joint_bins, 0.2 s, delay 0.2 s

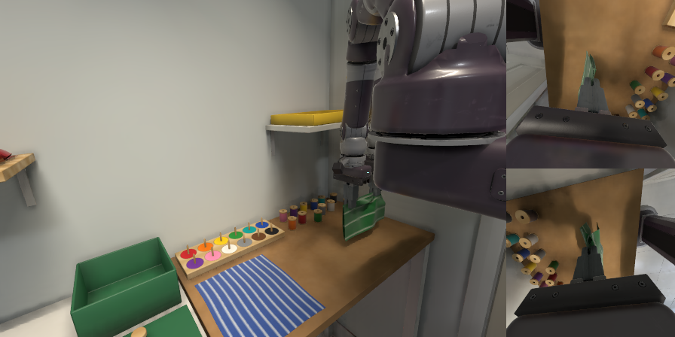R joints 7 37 39 107 2 -4 -99, 345 -226 943, 2 0 -100, -100 0 -2, 3. L joints -44 45 36 82 -1 18 -45, 342 -85 942, 1 0 -100, 100 -1 1, 3. Torso joints 885. Base. Camera -58 519 1246, 81 -52 -25, -55 -83 -7

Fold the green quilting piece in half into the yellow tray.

128 110 125 135 108 142 147 14 128 114 126 137 128 136 128 12 128 128 128 128
